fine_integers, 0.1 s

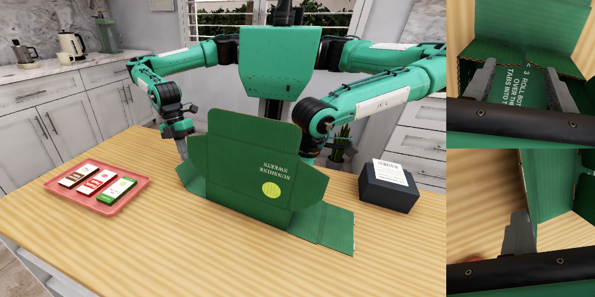R 607 -199 72, 19 31 -93, 12 93 33, 0. L 648 162 80, -1 1 -100, 99 -12 -1, 59. Base. Camera 1108 123 471, -79 -29 -53, -35 94 0
60688,-19918,7211,2275,29282,4894,0,64758,16180,7999,-23389,-20790,74,5932,0,0,0

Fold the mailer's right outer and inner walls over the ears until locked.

61203,-23566,6048,2366,28839,4942,0,64776,16404,7011,-23353,-20790,126,6065,12,4,-4
